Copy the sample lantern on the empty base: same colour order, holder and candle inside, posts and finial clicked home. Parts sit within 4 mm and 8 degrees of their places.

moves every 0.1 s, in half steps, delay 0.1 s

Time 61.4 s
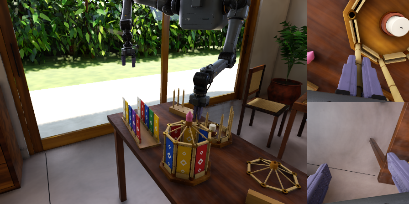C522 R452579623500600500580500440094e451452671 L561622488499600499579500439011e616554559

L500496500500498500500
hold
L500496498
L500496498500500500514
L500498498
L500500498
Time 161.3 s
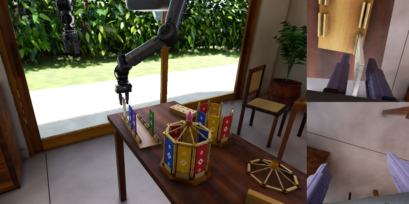C522 R361550591500600500585500447094e356423638 L454623536500600500409500460030e520516518

L500514498
hold
L500502502
hold
hold
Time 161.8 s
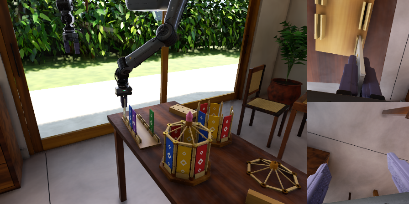C522 R361550591500600500585500447094e356423638 L454626535500600500408500460009e518516520

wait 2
L500484500
L500464500
L502436498500498500500
L506416497500492500500
L531418489500472500500e552500479
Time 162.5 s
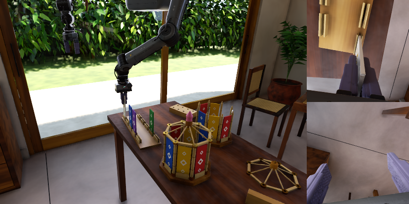C522 R361550591500600500585500447094e356423638 L454618536500600500409500459009e522515517

L558432482500452498500e574504485
L581452472500442498500
L592470467500440498500
L598478466500440500500
L598478466500440500500
